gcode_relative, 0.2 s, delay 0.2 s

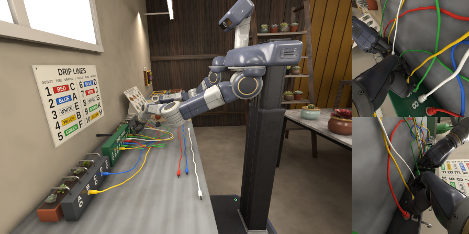R 642 -307 35, 67 1 -74, 0 100 0, 0, tips 20 35 106, 20 54 107, 7 43 64, -9 41 57, -21 40 52. L 641 -136 35, 67 23 -71, 0 95 31, 0, tips 20 -35 107, 19 -54 107, 7 -44 64, -10 -41 57, -22 -41 52. Base. Camera 331 846 458, 3 -95 -30, -100 -2 -4

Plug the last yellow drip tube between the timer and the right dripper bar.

T1 G91 G1 X0.0 Y0.0 Z0.0 A0.0 B0.0 C0.0 S0.5
T1 M100 (thumb) -1.2 -12.5 5.1
T1 M100 (index) -1.8 15.6 5.5
T1 M100 (middle) 0.0 -2.6 7.7
T1 M100 (ring) 0.3 -1.0 6.1
T1 M100 (little) 0.8 -2.6 5.9
T2 G91 G1 X0.0 Y0.4 Z-0.4 A0.0 B0.0 C0.0 S0.2
T2 M100 (thumb) -1.1 12.9 4.8
T2 M100 (index) -2.8 -15.5 5.5
T2 M100 (middle) 0.0 1.3 6.5
T2 M100 (ring) 0.4 1.3 4.3
T2 M100 (little) 0.7 2.1 5.3
